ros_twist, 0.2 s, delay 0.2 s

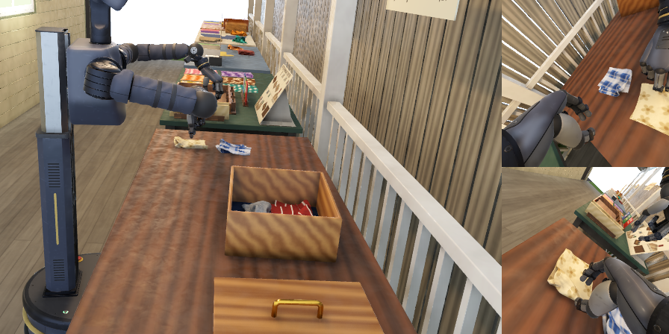R 401 204 71, 0 4 -100, 14 99 4, 32, tips 15 24 125, 24 71 125, 6 71 125, -10 40 66, -21 39 60. L 504 400 186, -1 0 -100, -82 58 1, 21, tips 16 -29 124, 23 -65 125, 7 -65 125, -10 -40 66, -21 -39 60. Base. Camera 192 -1923 686, 21 92 -33, 98 -19 8

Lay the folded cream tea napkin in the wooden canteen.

right_twist: {linear: {x: 0.000, y: 0.005, z: -0.064}, angular: {x: -0.02, y: -0.01, z: 0.02}}
right_gripper: {position: 0.032}
right_thumb: {thumb_x: 0.000, thumb_y: 0.000, thumb_z: 0.000}
right_index: {index_x: 0.000, index_y: 0.000, index_z: 0.000}
right_middle: {middle_x: 0.000, middle_y: 0.000, middle_z: 0.000}
right_ring: {ring_x: 0.000, ring_y: 0.000, ring_z: 0.000}
right_little: {little_x: 0.000, little_y: 0.000, little_z: 0.000}
left_twist: {linear: {x: 0.000, y: 0.000, z: 0.000}, angular: {x: 0.00, y: 0.00, z: 0.00}}
left_gripper: {position: 0.021}
left_thumb: {thumb_x: 0.000, thumb_y: 0.000, thumb_z: 0.000}
left_index: {index_x: 0.000, index_y: 0.000, index_z: 0.000}
left_middle: {middle_x: 0.000, middle_y: 0.000, middle_z: 0.000}
left_ring: {ring_x: 0.000, ring_y: 0.000, ring_z: 0.000}
left_little: {little_x: 0.000, little_y: 0.000, little_z: 0.000}
cmd_vel: {linear: {x: 0.000, y: 0.000}, angular: {z: 0.00}}
